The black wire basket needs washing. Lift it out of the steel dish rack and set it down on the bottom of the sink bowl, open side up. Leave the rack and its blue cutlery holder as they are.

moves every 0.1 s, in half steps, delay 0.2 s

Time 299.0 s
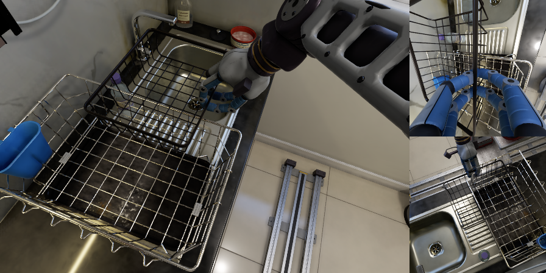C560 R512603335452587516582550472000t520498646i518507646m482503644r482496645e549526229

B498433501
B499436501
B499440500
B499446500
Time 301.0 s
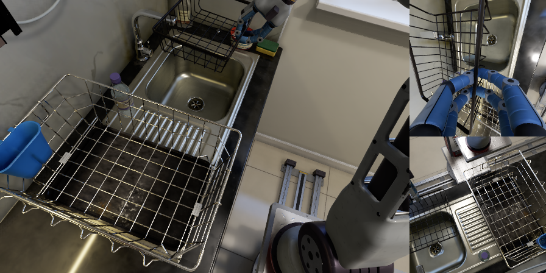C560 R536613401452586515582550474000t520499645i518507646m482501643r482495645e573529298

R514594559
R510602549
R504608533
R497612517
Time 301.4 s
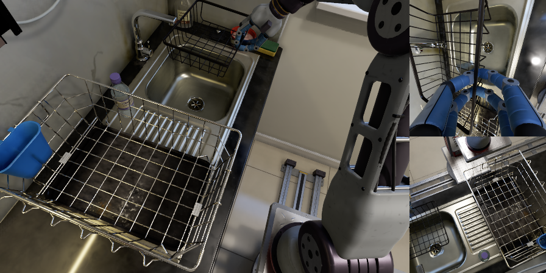C560 R540633415452587514583550475000t520499645i518507646m482501643r482495645e573539317

R489614509
R483614506501500501500
R476614507499500496500
R472612511499500490500
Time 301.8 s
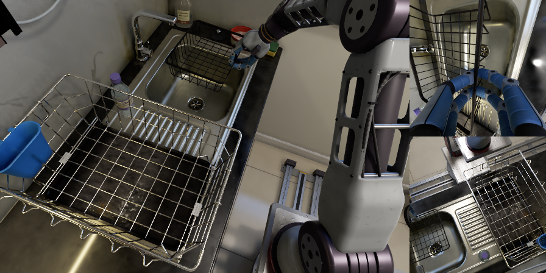C560 R539658419452587514583550475000t520499645i518507646m482501643r482495645e573550329

R468610513499500490500
R466608511499500493500
R465608513500500492500
R468604513499500490500
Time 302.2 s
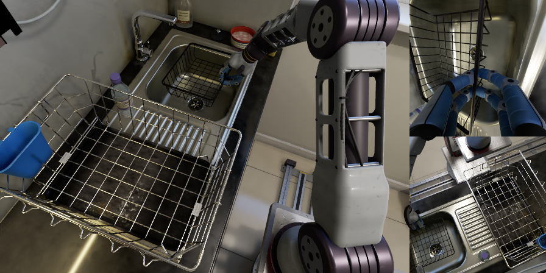C560 R532683421459590512586543474000t520499645i518507646m482501643r482495645e567562340

R473588510499502493500t498521486i501466477
R480568509500502494500
R486552506500500497500
R490548504500500497500
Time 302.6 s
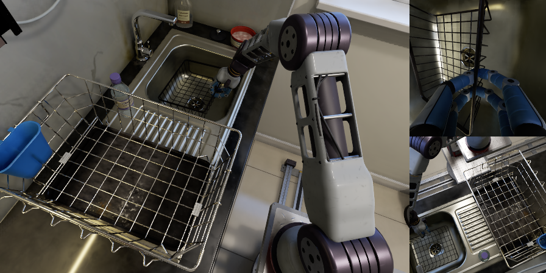C560 R526704423466593510589536473000t520499645i518507646m482501643r482495645e560577349

R499542501499500496500
R501538499500500494500
R507534499500500494500
R508532497499500493500i501466477
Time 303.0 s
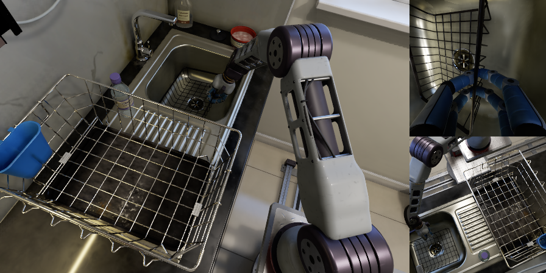C560 R525715424470595509591531473000t520499645i518507646m482501643r482495645e557586353

R511530497497500492500t497520487i500467478
R508528497497500492500t498521486
R506518497
R501506499500500497500
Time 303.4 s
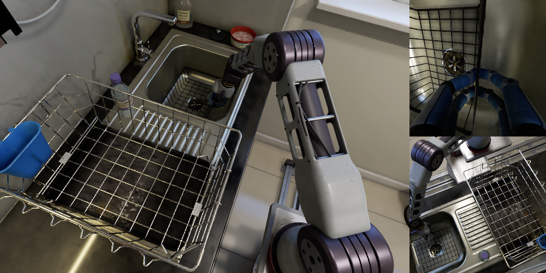C560 R527722423476597507593525472000t521500645i518507646m482502643r482495645e556591355

Rm500473482
hold
R501504499499500499500t497521487m500474483r500531479
Rt497511493i500478487m500485491r500520487
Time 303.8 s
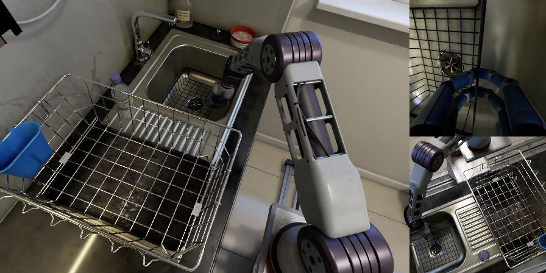C560 R527723423477597507593524472000t521499645i518507646m482501643r482494645e555592355

Rt497490499i500501497m500508500r500498497
Rt498478502i500518501m500525504r500480501
Rt499478502i500523502m500528504r500478501
Rt499479502i500521503r500478503
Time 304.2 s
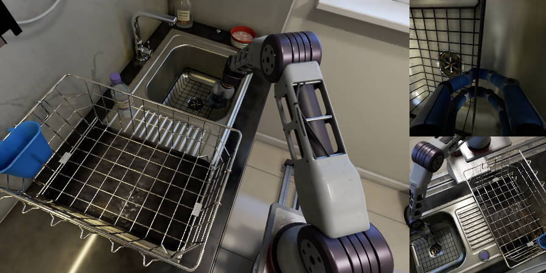C560 R528724423478597507593523472000t520495644i518506644m482503642r482493644e555593355

Rt499490500i500510501m500510501r500491501
Rt499496500i500503500m500503500
R499496499r500501500
R499478499t500501500i500499500
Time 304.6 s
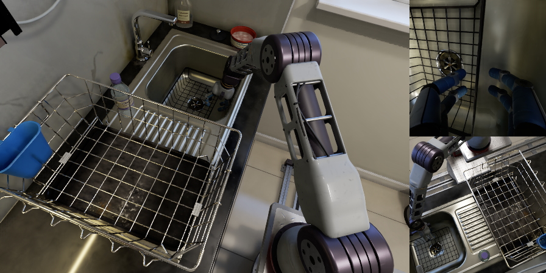C560 R528724423478597506593523472042t518471646i518528647m482528646r482471647e555593355

R500456500
R500440500
R500432500
R501414499
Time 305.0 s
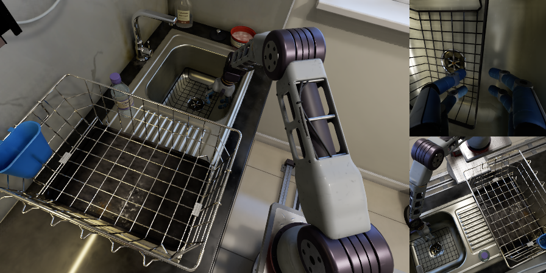C560 R527717423478597507593523472040t518472646i518528647m482528646r482472647e555589354

R504400499
R508390497501502507500
R514392494503504514500
R520392491507506524500
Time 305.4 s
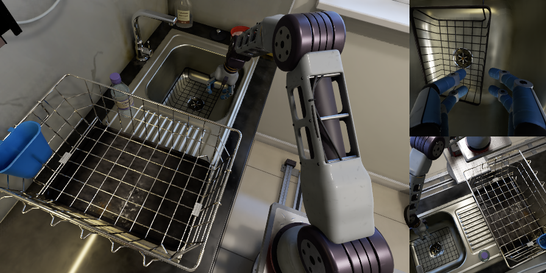C560 R528698423477597507593524472040t518472646i518528647m482528646r482472647e556577348

R524400490510508533500
R523420491510506530500
R517446494507504521500
R508472497503502511500
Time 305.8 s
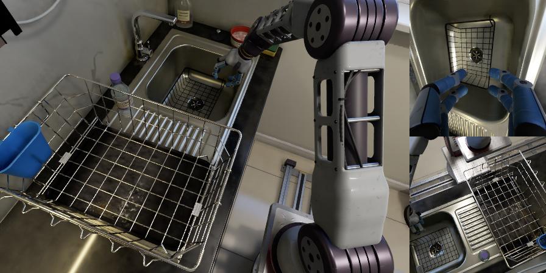C560 R532675421460591515585542470040t518472646i518528647m482528646r482472647e565561339

hold
hold
R500500500
hold
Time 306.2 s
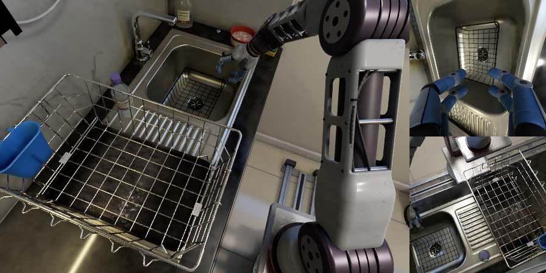C560 R533670421454587517582549470040t518472646i518528647m482528646r482472647e569556335

hold
hold
hold
hold
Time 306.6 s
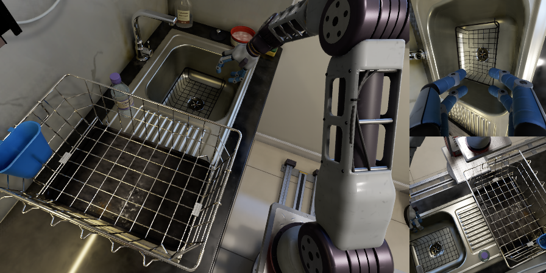C560 R533670421454587517582549470040t518472646i518528647m482528646r482472647e569556335

hold
hold
hold
hold
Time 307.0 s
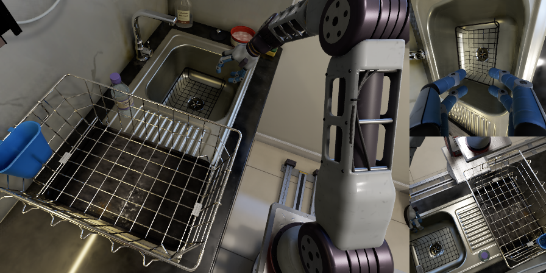C560 R533670421454587517582549470040t518472646i518528647m482528646r482472647e569556335

done
